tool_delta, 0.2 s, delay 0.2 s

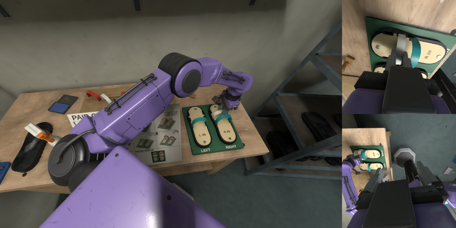R 422 201 89, 0 100 0, 30 0 -95, 94. L 285 564 408, 1 100 1, 14 1 -99, 19. Base. Head 34 55. Camera 649, 0 82 57, 100 0 0

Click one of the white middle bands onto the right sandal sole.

R500500499500500500500 L499501496499499500481 E500500
